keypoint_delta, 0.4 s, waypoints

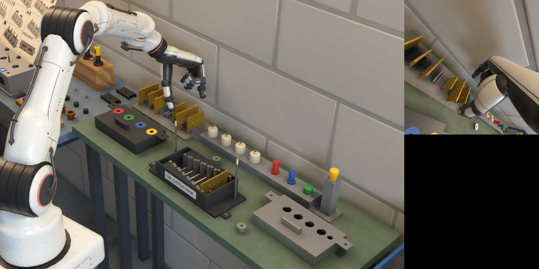R -25 951 1676, 23 94 -26, 74 1 67, 71, tips 22 3 177, 21 130 178, 9 62 105, -14 57 94, -30 55 85. Base. Camera 1059, 1 54 84, 100 -2 0

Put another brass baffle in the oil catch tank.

R498514504504503507496502502t500500500i500500500m500500500r500500500l500500500 B500500500
